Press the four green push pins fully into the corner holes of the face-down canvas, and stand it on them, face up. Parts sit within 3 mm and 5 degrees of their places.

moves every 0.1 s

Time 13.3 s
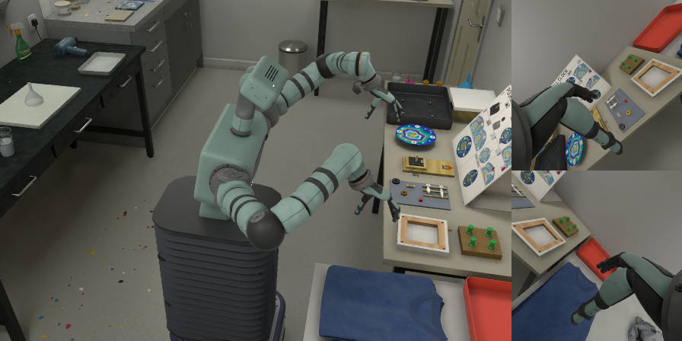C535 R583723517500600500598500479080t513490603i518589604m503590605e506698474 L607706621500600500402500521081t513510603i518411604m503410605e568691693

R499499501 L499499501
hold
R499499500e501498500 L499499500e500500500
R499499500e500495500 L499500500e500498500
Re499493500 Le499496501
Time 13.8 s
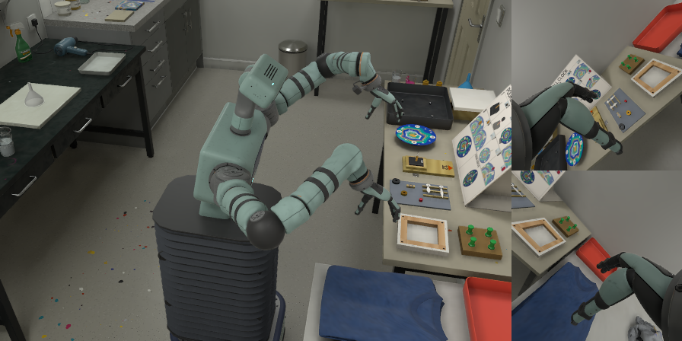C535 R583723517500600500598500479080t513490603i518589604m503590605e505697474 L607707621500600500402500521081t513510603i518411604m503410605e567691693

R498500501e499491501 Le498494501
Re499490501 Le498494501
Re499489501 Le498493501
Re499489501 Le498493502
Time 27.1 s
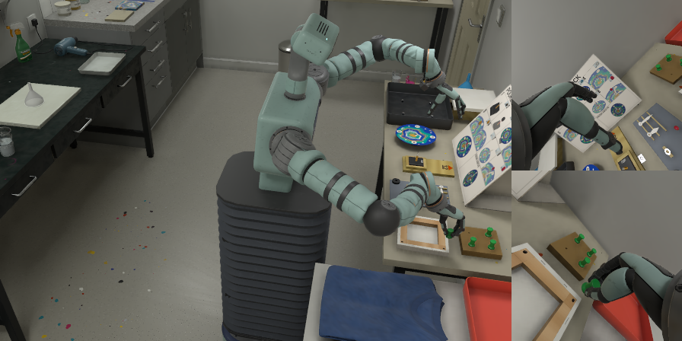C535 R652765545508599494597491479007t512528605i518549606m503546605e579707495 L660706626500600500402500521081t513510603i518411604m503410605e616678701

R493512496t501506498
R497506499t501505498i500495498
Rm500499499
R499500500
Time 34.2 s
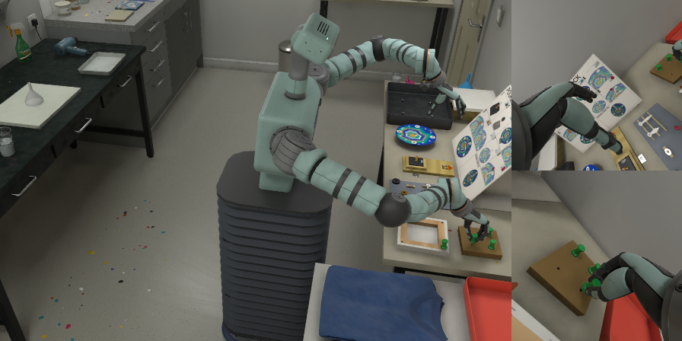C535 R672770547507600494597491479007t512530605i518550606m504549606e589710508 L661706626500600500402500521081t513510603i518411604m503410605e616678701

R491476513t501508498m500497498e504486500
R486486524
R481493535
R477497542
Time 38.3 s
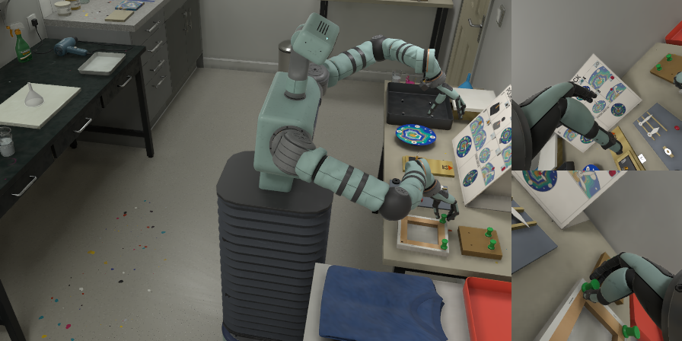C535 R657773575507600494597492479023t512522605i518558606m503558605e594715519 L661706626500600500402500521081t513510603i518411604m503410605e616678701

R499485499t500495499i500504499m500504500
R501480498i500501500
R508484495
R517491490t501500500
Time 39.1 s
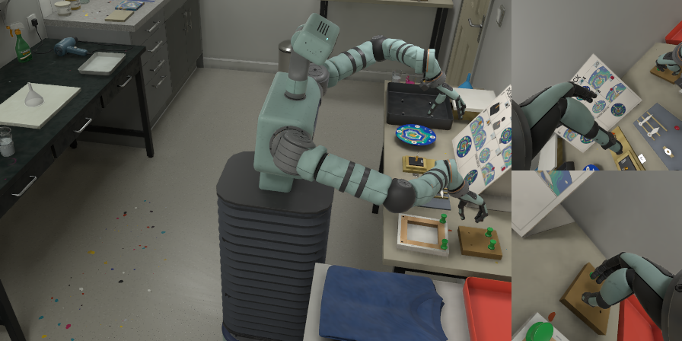C535 R678768564507600494597492479028t513519604i518560606m503560605e596710521 L661707626500600500402500521081t513510603i518411604m503410605e616678701

R538500480
R529499484
R517499490
R507499495
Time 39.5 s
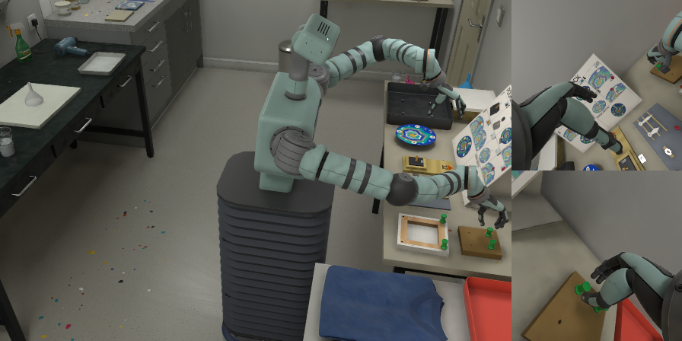C535 R689768558507600494597492479028t513519604i518560606m503560605e599710529 L661706626500600500402500521081t513510603i518411604m503410605e616678701

hold
R500499499
hold
hold
R498498500
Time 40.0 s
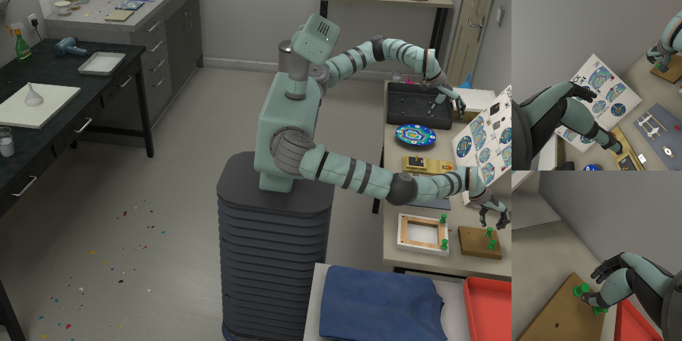C535 R690768558507600494597492479028t513519604i518560606m503560605e599711530 L661706626500600500402500521081t513510603i518411604m503410605e616678701

hold
hold
R499501499
R499505500
R499510500
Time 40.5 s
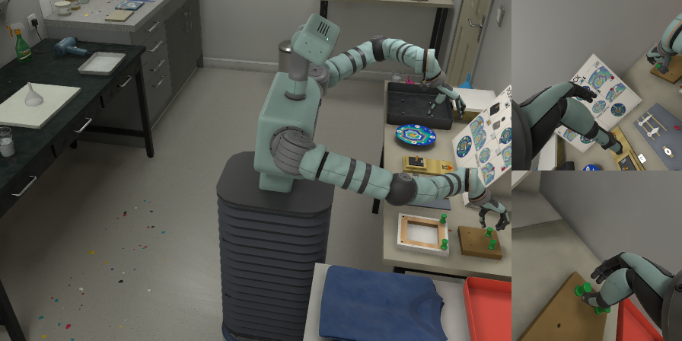C535 R690770558507600494597492479028t513519604i518560606m503560605e599711531 L661706626500600500402500521081t513510603i518411604m503410605e616678701

R499514500t500502500i500496500m501497500
R498512500t500504500i500494500m501495500
R498507500t500504500i500494500m500495500
R498502499t500504500i500494500m500495500
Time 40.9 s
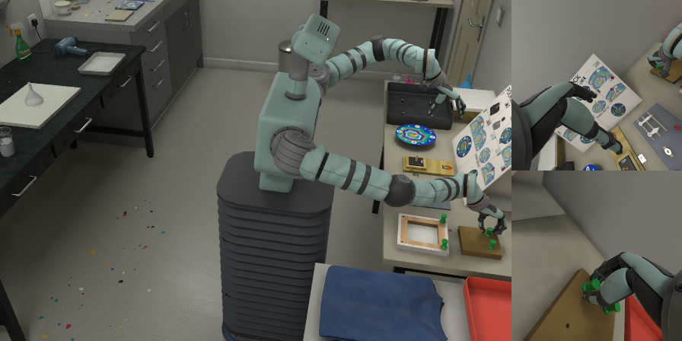C535 R690775558507600494597492479020t513522604i518554606m504555605e599714533 L661706626500600500402500521081t513510603i518411604m503410605e616678701

Rt500504500i500494500m500495500
Ri500494500m500495500
Rt500503500i500494500m500495500
Rt500504500i500495500m500495500
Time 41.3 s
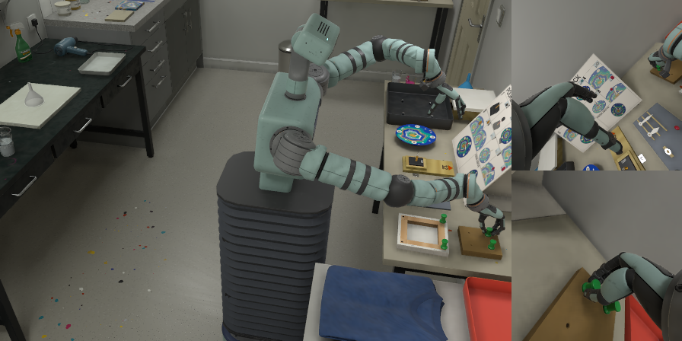C535 R690775558507600494597491479010t513526604i518548606m504549605e599714533 L661706626500600500402500521081t513510603i518411604m503410605e616678701

R498497499i500499499m500495500
R498491499t499499500m500495500
R498483500t500501500i500496499m500498500
R497472500t500506499i499493499m500500499
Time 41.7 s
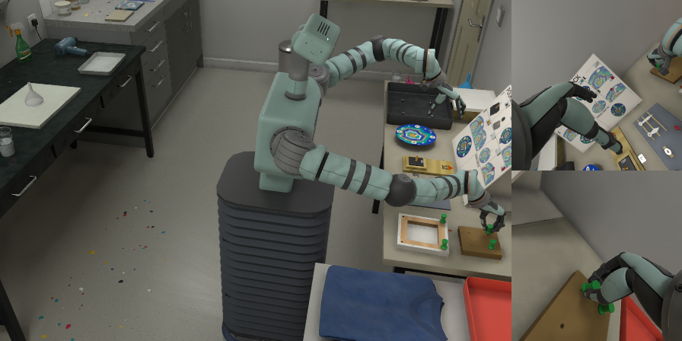C535 R690770558507600494597491479008t513525605i518547606m503546606e599713531 L661706626500600500402500521081t513510603i518411604m503410605e616678701

R493465501t500508498e501481489
R484473505m500499499e498484484
R473484509t501508498i500494498m500498499e496492481
R462493513i500493498e493497478
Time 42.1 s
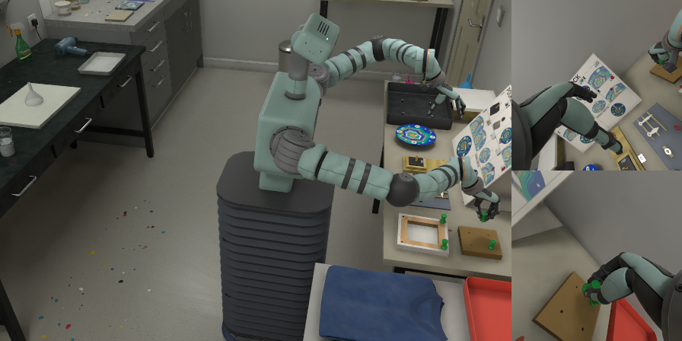C535 R681761561508599494597491479007t512527605i518546606m503546605e598706523 L661707626500600500402500521081t513510603i518411604m503410605e616678701

R454497516t502509498i500493497
R450499518
R449499519t502508498m500498499
R449499519
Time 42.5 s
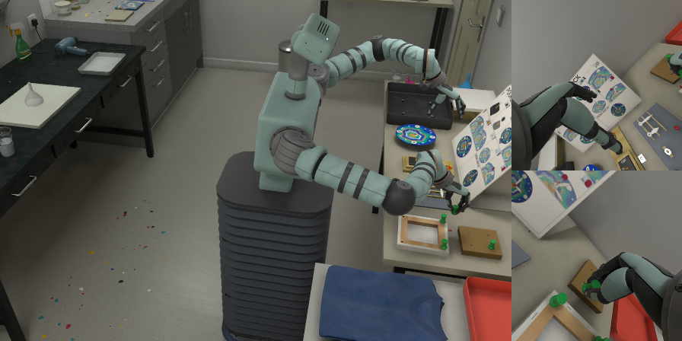C535 R660760570508599494597491479006t513527605i519546606m503546605e594707515 L661706626500600500402500521081t513510603i518411604m503410605e616678701

R449499518e498499495
R449499519e500498499
R450500519
R452503518
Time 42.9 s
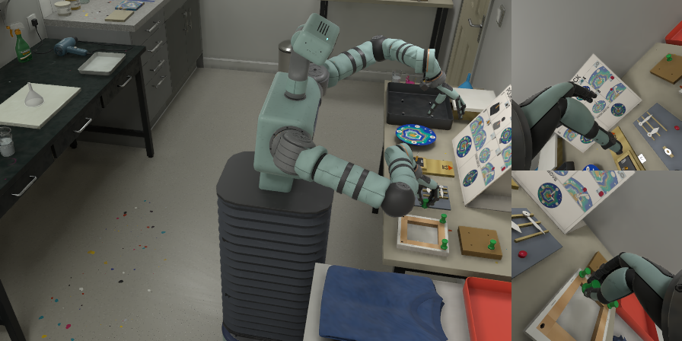C535 R641760577508599494597491479006t513527605i519546606m503546605e593707513 L661706626500600500402500521081t513510603i518411604m503410605e616678701

R457507516
R469514512
R480520507
R490516503
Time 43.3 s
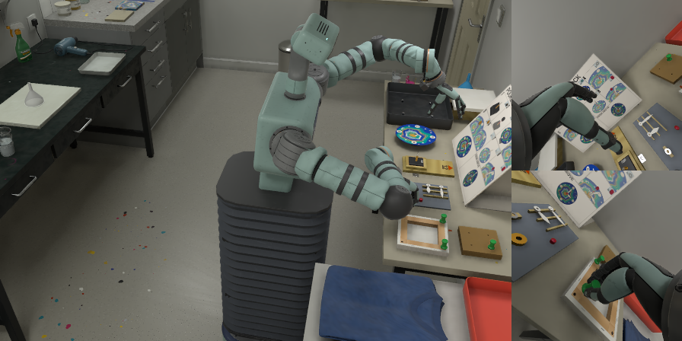C535 R627768583507600494597491479006t513527605i519546606m503546605e594712517 L661706626500600500402500521081t513510603i518411604m503410605e616678701

R497509500
hold
R498500500
hold
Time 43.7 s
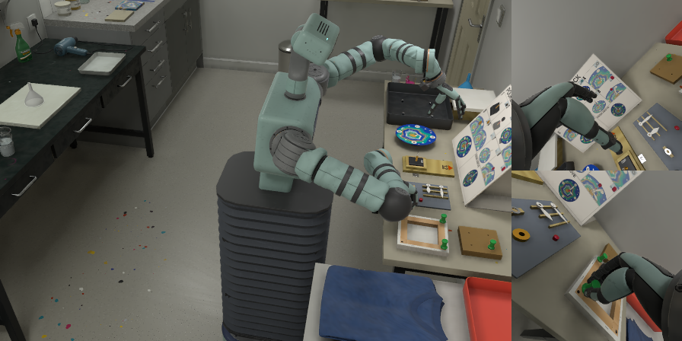C535 R627770583507600494597492479006t513527605i519546606m503546605e593714517 L661706626500600500402500521081t513510603i518411604m503410605e616678701

R499499500
R499499500
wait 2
Rt503508498i499493498m500499500
R499500500
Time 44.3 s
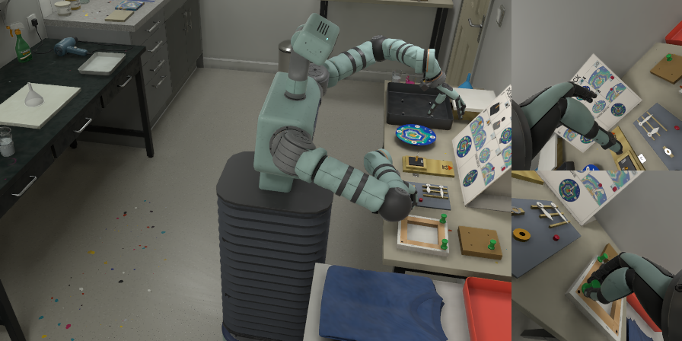C535 R627770583507600494597492479007t513527605i519546606m503546605e593714517 L661706626500600500402500521081t513510603i518411604m503410605e616678701

R500502500
R499504499
R499507499
R499508500t501506498i499494498
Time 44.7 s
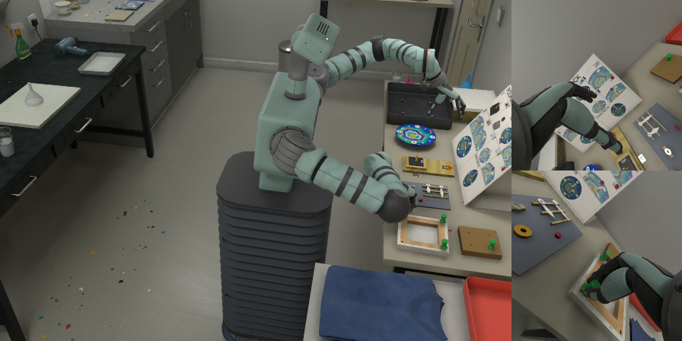C535 R627773583507600494597492479007t514527605i519546606m503546605e593715517 L661706626500600500402500521081t513510603i518411604m503410605e616678701

R499508500
R498508499t501507498
R498507499
R499506499t502508498i499493497
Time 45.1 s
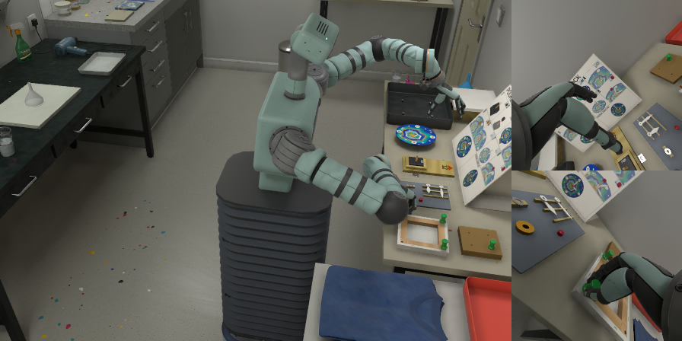C535 R627775583508599494597491479006t513527604i519546606m503546605e592717518 L660706626500600500402500521081t513510603i518411604m503410605e616678701

hold
hold
hold
R498501499
R498498499t501506498i499495498
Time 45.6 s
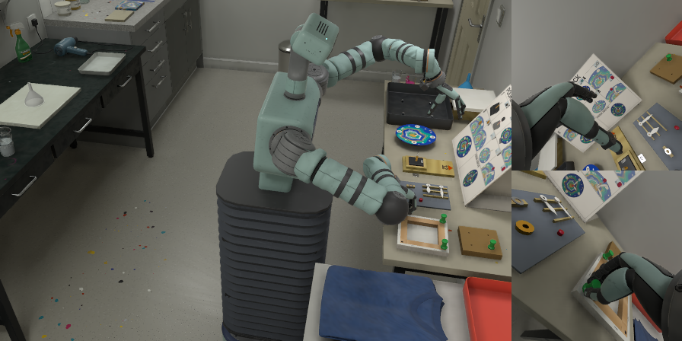C535 R627775583508600494597491479006t513527604i519546606m503546605e592718518 L660706626500600500402500521081t513510603i518411604m503410605e616678701

R499497499t500502500i500498500e501496500
Rt500499500i500500499m500500499e501495500
Rt500499500i500501500m500501500
Rt500498500i500502500m500502500
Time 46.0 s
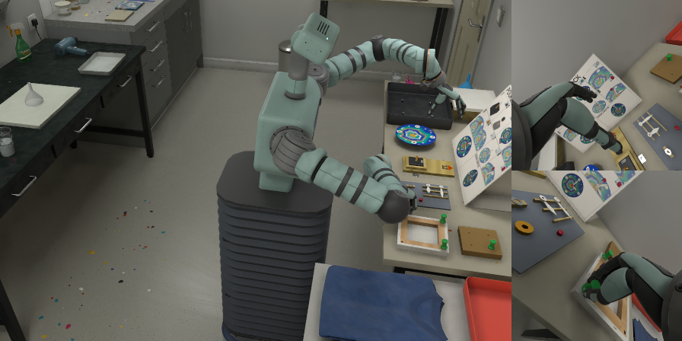C535 R627775583507600494597492479009t513525605i519547606m503546605e593716518 L661706626500600500402500521081t513510603i518411604m503410605e616678701

Rt500498500i500502500m500503500
R499497500t500495500i500507500m500508500
R499495500t500492500i500512499m500511500
R499492499t500495500i499510500
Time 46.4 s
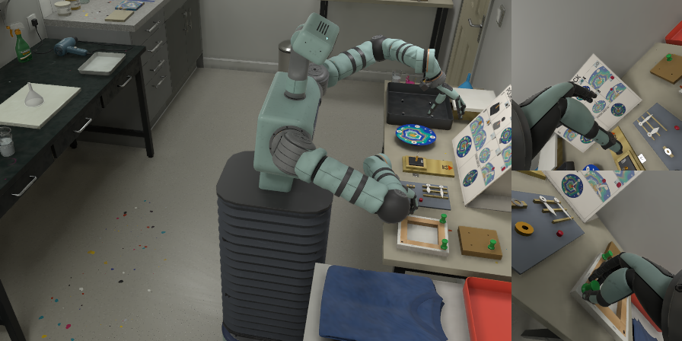C535 R627774583507600494597492479021t513520605i519554606m503554605e593716518 L661706626500600500402500521081t513510603i518411604m503410605e616678701

R499485499t500499500m500506501
R500480499i499502500m500503500
R508483494
R516490489
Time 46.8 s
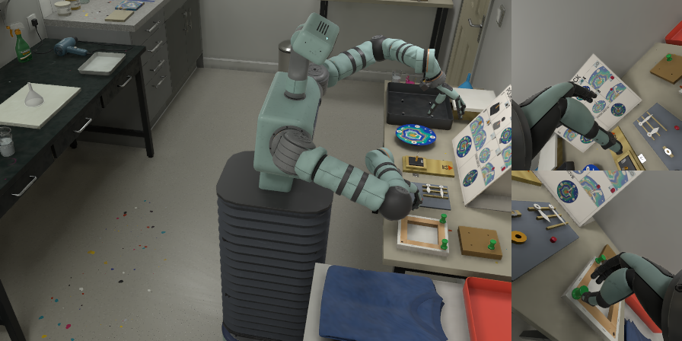C535 R629767582507600494597492479028t513519605i518560606m503560605e593712516 L661706626500600500402500521081t513510603i518411604m503410605e616678701

R527496481
R537498475
R541499472
R542500471e497494491
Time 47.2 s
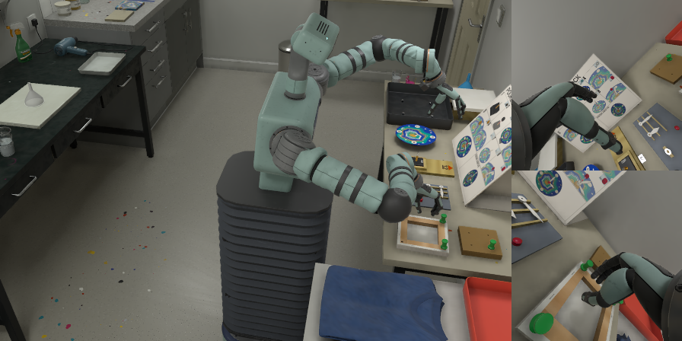C535 R644767572507600494597492479028t513519605i518560605m503560605e591710511 L661706626500600500402500521081t513510603i518411604m503410605e616678701

R543500472e499494495
R543500472e500497499
R543499471
R543500471
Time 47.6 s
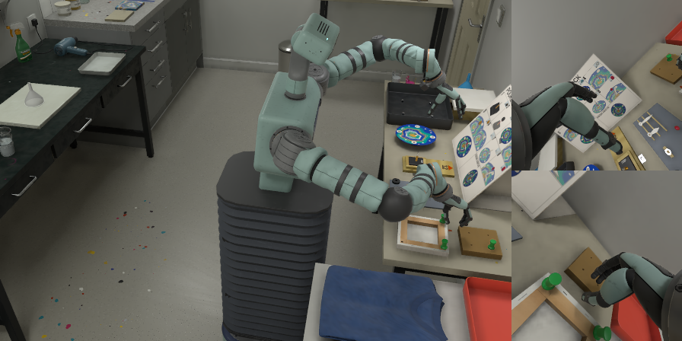C535 R663768559507600494597492479028t513519605i518560605m503560605e591707510 L661706626500600500402500521081t513510603i518411604m503410605e616678701

R543500471
R542500472
R536500477
R527499482
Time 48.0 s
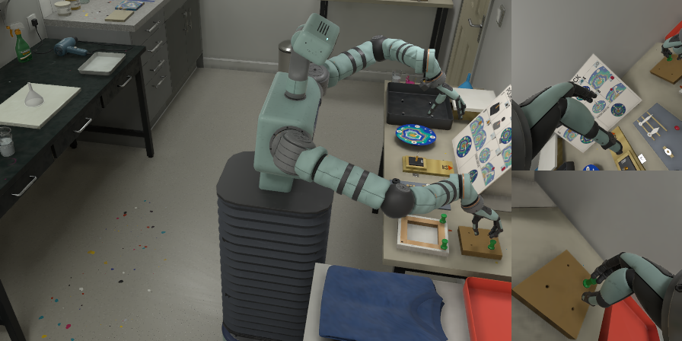C535 R682768547506600494597492479028t513519605i518560605m503560605e594708515 L661706626500600500402500521081t513510603i518411604m503410605e616678701

R516499489
R506499496
R501498498
hold
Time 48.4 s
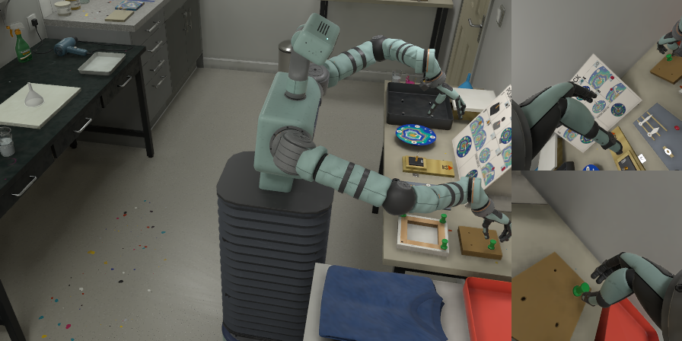C535 R686768543507600494597492479028t513519605i518560605m503560605e595709518 L661706626500600500402500521081t513510603i518411604m503410605e616678701

hold
hold
hold
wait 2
R499502501
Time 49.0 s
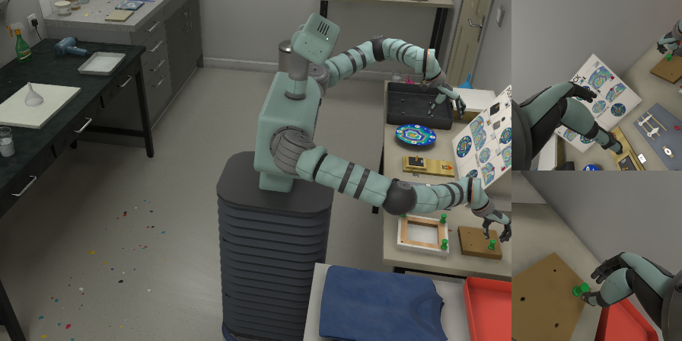C535 R687768543507600494597491479028t513519605i518560605m503560605e595709518 L661706626500600500402500521081t513510603i518411604m503410605e616678701

R500505501
R499510501
R499514500t500504500i500497500m500498500
R499512500t500506500i500495500m500495500
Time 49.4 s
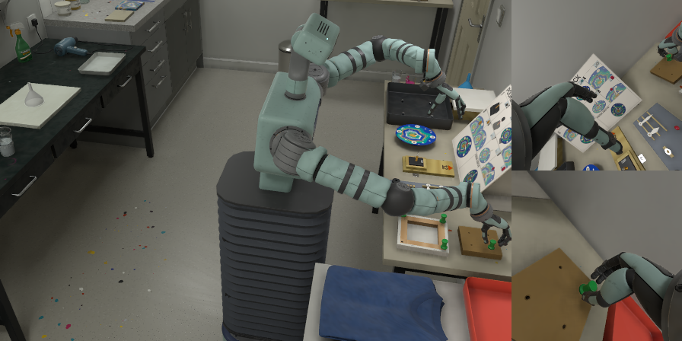C535 R687773544507600494597492479027t513520605i518559605m503560605e595712520 L661706626500600500402500521081t513510603i518411604m503410605e616678701

R498507500t500506500i500495500
Rt500505500i500494500m500495500
Rt500505500i500494500m500495500
Rt500505500i500494500m500495500
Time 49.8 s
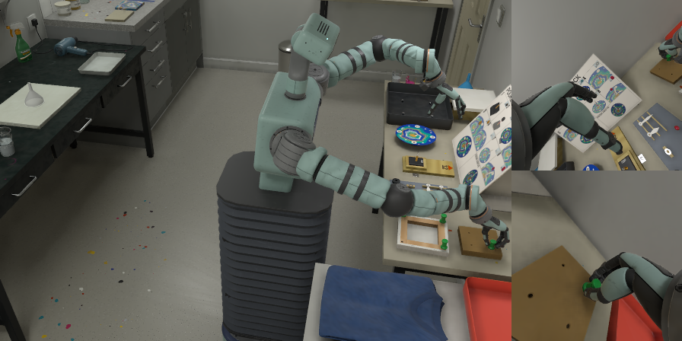C535 R687775544507600494597492479012t513527605i518551606m503552605e595713521 L661706626500600500402500521081t513510603i518411604m503410605e616678701

Rt500505500i500494500m500495500
Rt500501499i500498499m500495500
R499497499t500500499i500499499m500495500e502497503
R499491499t500503499i500497499m501500500e502493500
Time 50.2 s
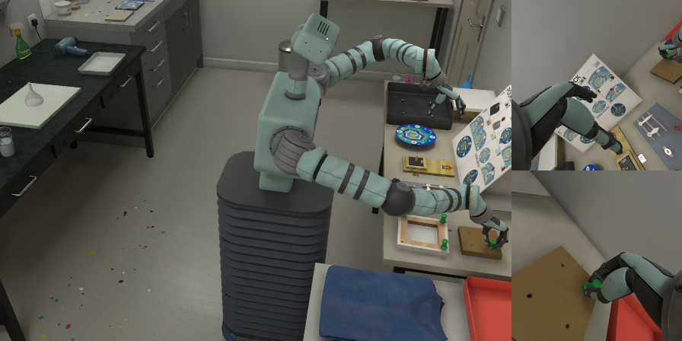C535 R687775544507600494597491479009t513527605i518549605m503548606e595712521 L661706626500600500402500521081t513510603i518411604m503410605e616678701

R498483500t500508498i500494499m501500499
R496473500t500509498i500495499
R494465501
R483472502m500498499
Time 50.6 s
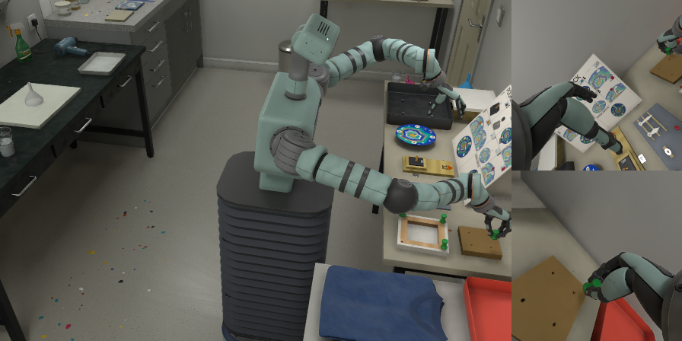C535 R686765544508600494597491479007t512529605i518549606m504549605e595707517 L661706626500600500402500521081t513510603i518411604m503410605e616678701

R472484503t501507498i499495498
R460493504t501508498i499494498m500497499
R451497505t502508498e483494472
R447499505e482493474
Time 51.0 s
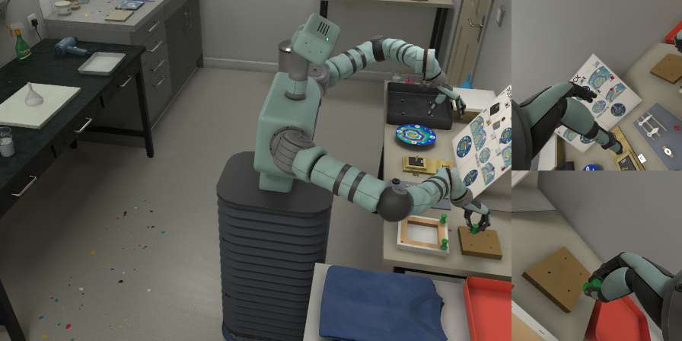C535 R667761546508599494597491479007t513529605i518549606m504549605e588703505 L661706626500600500402500521081t513510603i518411604m503410605e616678701

R446499506
R446500506
R446500506
R446500506
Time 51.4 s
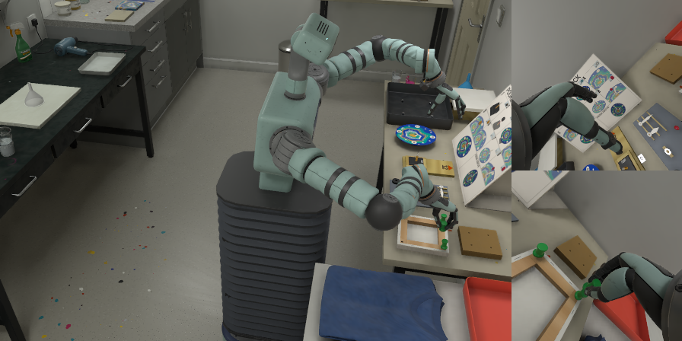C535 R647760549509599494597490479007t513529605i518549606m504549605e580702495 L660706626500600500402500521081t513510603i518411604m503410605e616678701

R447500506e487498487
R449501506e490499491
R452505506e491504493
R464514505e494511497
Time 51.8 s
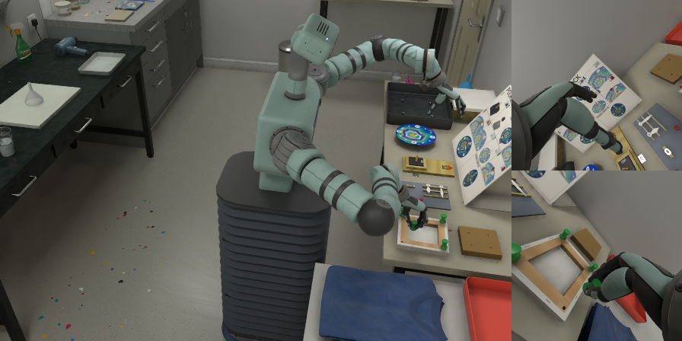C535 R623762552508599494597491479007t513529605i518549606m504549605e574702490 L660706626500600500402500521081t513510603i518411604m503410605e616678701

R476521503
R487518502
R495511501
R498505500
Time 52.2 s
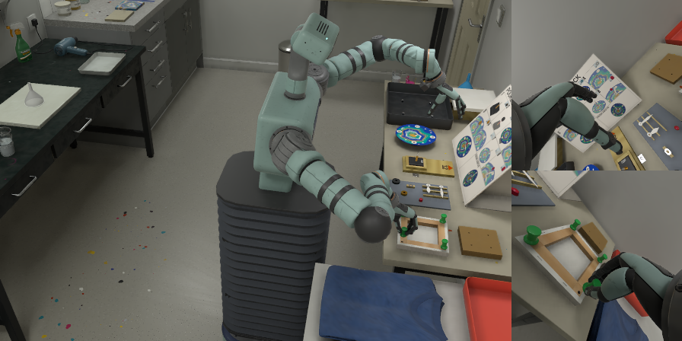C535 R618769552508600494597491479007t513529605i518549606m504549605e573708490 L661706626500600500402500521081t513510603i518411604m503410605e616678701

R499501500
hold
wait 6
R499499501
hold
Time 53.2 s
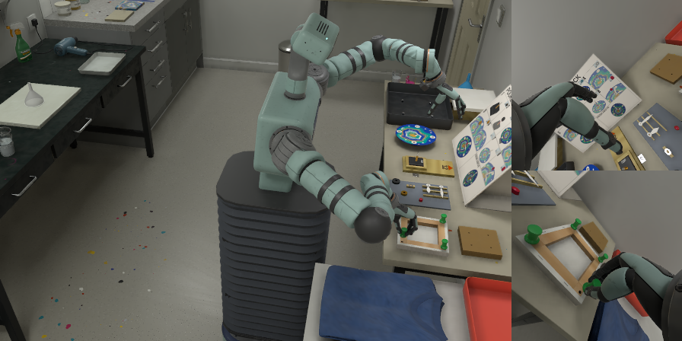C535 R618770552507600494597492479007t513529605i518549606m504549605e573708490 L661706626500600500402500521081t513510603i518411604m503410605e616678701

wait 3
R499499499
R498502499
R498505500
R499507500
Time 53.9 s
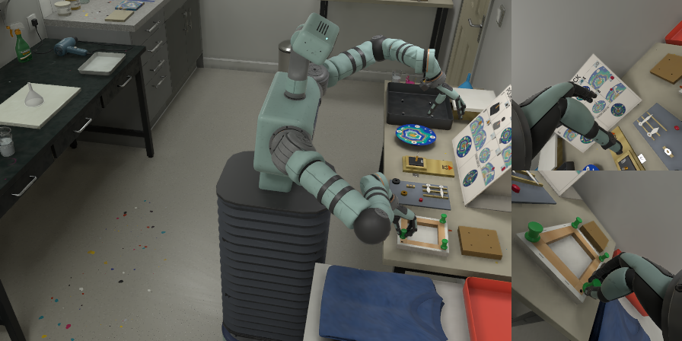C535 R618771552507600494597492479007t513529605i518549606m504549605e573709490 L661706626500600500402500521081t513510603i518411604m503410605e616678701

R499508500
R499508500
R499507500
R499506500
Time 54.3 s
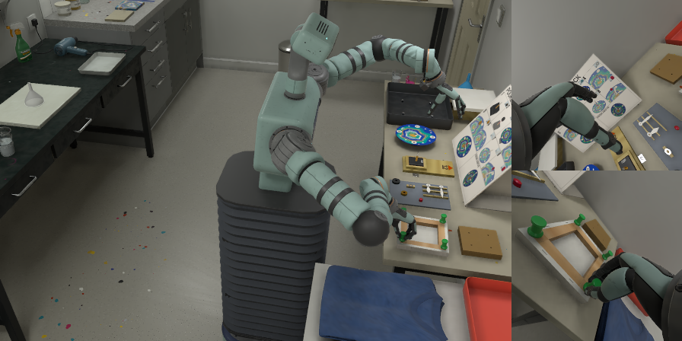C535 R618775552508600494597491479006t513529605i518549606m504548605e572712491 L660706626500600500402500521081t513510603i518411604m503410605e616678701

R499506499
hold
hold
hold
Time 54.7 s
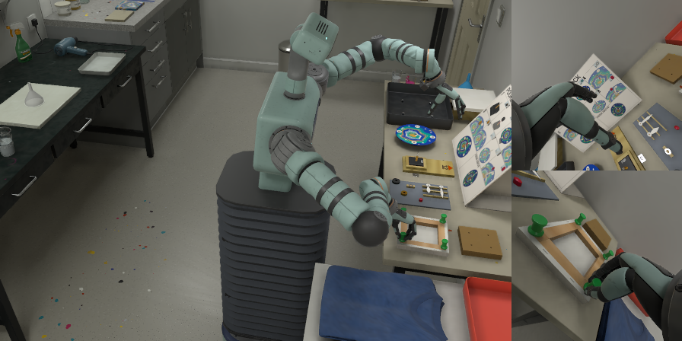C535 R618775552508599494597491479006t513529605i518549606m504548604e572712491 L660706626500600500402500521081t513510603i518411604m503410605e616678701

R498501499
R498498499t501506499i500496499m500499500
R499497499t500502500i500498500m500499500
R499497500t500499500i500501500m500500499
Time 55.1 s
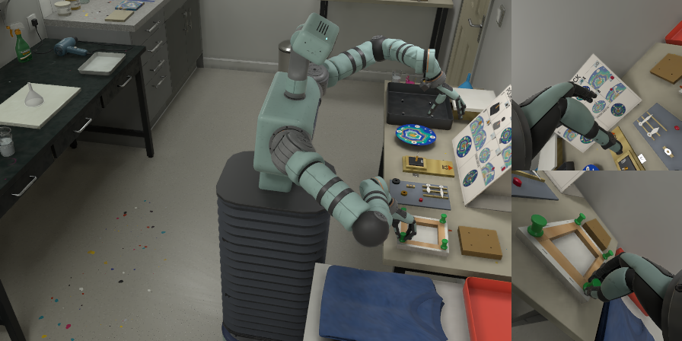C535 R618775552507600494597492479007t513529605i518549606m504549605e572712491 L661707626500600500402500521081t513510603i518411604m503410605e616678701

Rm500501500
Rt500498499i500502499m500502499
Rt500498500i500503500m500503500
R499498500t500495500i500507500m500506500
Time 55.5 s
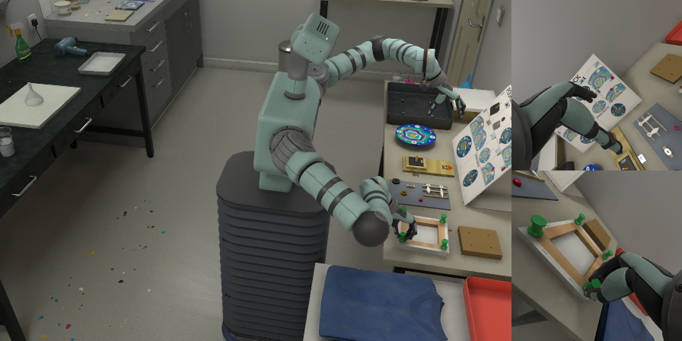C535 R618775552507600494597492479012t513527605i518551606m504551604e572712491 L661706626500600500402500521081t513510603i518411604m503410605e616678701

R499495500t500492500i500509500m500509501
R499490500
R499482500e503487498
R499476500i500501500e503482498
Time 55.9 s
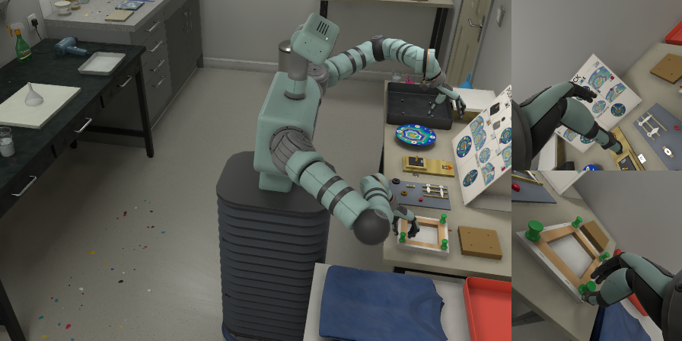C535 R618772552507600494597492479027t513520605i518559606m504559605e573708490 L661706626500600500402500521081t513510603i518411604m503410605e616678701

R499480500
R499487500
R499494501
hold
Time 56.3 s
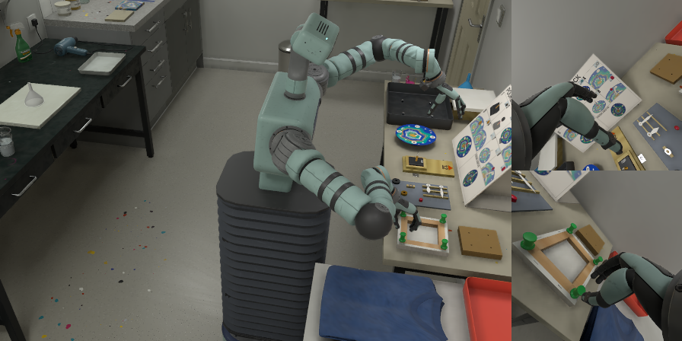C535 R618765552507600494597491479028t513519605i518560606m504560605e573704489 L660706626500600500402500521081t513510603i518411604m503410605e616678701

R499499500
hold
hold
Rt512506500i500508500m500504501
Rt533521494i502529497m500519503
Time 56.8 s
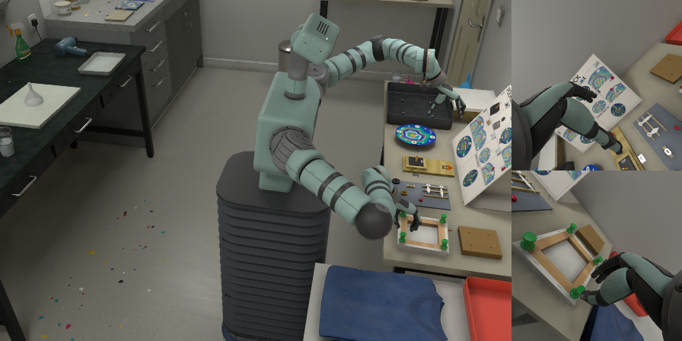C535 R618765552507600494597492479029t520522605i518565606m504562606e573704489 L661706626500600500402500521081t513510603i518411604m503410605e616678701

Rt542538481i503550485m500547496
Rt530549467i504546480m500559483
Rt502551462i503531479m500546479
hold
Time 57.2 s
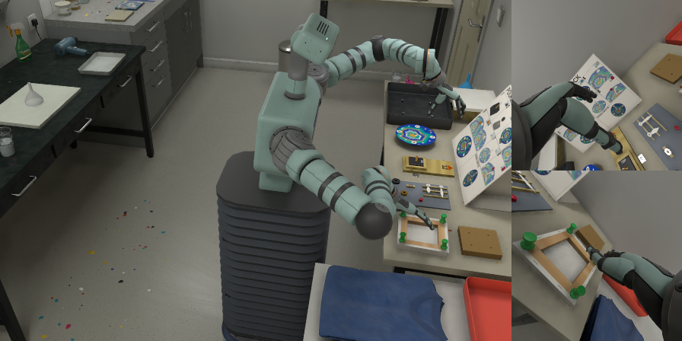C535 R618765552507600494597492479031t557577570i522616586m503624591e573704489 L661706626500600500402500521081t513510603i518411604m503410605e616678701

Rt490517487i501506493m500508492
Rt495506495m500503496
R500498501t497502499
R504499504501499498500t497501501
